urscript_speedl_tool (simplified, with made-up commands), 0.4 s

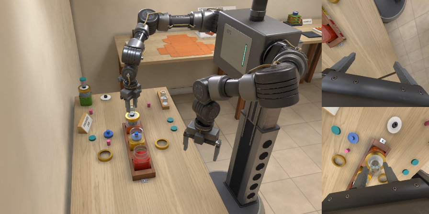R -137 798 1149, 0 100 0, 55 0 83, 44. L 162 740 769, 0 100 0, 89 0 -46, 110. Base. Camera 1832, 1 57 82, 100 -1 0

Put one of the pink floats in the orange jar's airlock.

right: speedl(in_tool([0.033, 0.104, -0.109, 0.00, 0.00, -0.33]), a=5)
right: rq_move(146)
left: speedl(in_tool([0.000, 0.000, 0.000, 0.00, 0.00, 0.00]), a=5)
left: rq_move(0)
set_base([0.000, 0.000, 0.000])
